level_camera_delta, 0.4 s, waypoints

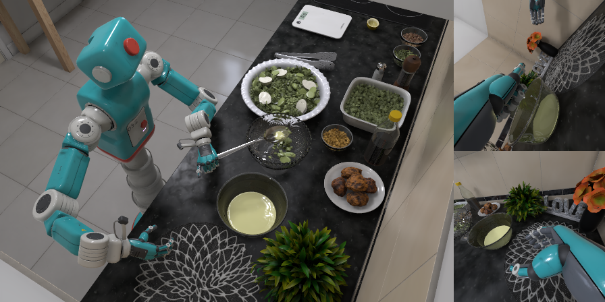R -190 836 350, 41 50 76, 79 23 -58, 41, tips 10 6 82, 14 56 82, 3 56 82, -8 56 81, -18 58 72. L -89 920 561, 21 84 -50, -17 54 83, 0, tips 36 -66 51, 15 -31 37, 3 -30 35, -8 -28 32, -20 -28 31. Camera 1936, -4 82 58, 100 4 0

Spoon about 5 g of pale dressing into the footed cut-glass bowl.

R500500500500500500501t500500500i500499500r500500500 L500500500500500500500t500500500i500497499m500497499r500497499l500498499
